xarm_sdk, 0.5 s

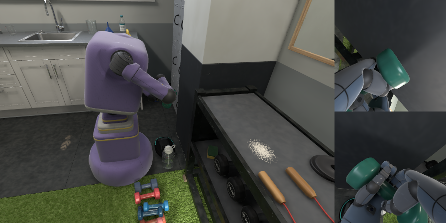R 435 1 655, -11 25 -96, 87 -43 -22, 26, tips 16 20 106, 26 61 107, 7 61 107. L 477 23 700, 54 -30 78, -69 37 62, 0, tips 17 -40 103, 26 -43 105, 7 -43 105. Camera 178 -1210 1380, 16 81 -56, 98 -18 2
right.set_servo_cartesian([435.3, 0.9, 655.4, -167.3, -9.7, 61.5])
right.set_gripper_position(267)
right.move_thumb(16.4, 19.6, 106.0)
right.move_index(26.3, 61.1, 106.9)
right.move_middle(7.2, 61.1, 106.9)
left.set_servo_cartesian([476.5, 23.4, 700.1, 38.4, -0.2, 61.3])
left.set_gripper_position(0)
left.move_thumb(16.8, -40.2, 102.9)
left.move_index(26.3, -42.8, 104.6)
left.move_middle(7.2, -42.8, 104.6)

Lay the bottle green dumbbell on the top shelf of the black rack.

right.set_servo_cartesian([435.0, 1.1, 655.5, -167.4, -9.7, 61.5])
right.set_gripper_position(63)
right.move_thumb(20.3, 53.6, 92.0)
right.move_index(26.3, 35.2, 95.5)
right.move_middle(7.2, 45.2, 101.5)
left.set_servo_cartesian([478.2, 22.6, 705.2, 39.2, 1.0, 61.4])
left.move_thumb(20.8, -64.9, 88.1)
left.move_index(26.3, -25.8, 93.6)
left.move_middle(7.2, -34.8, 100.6)
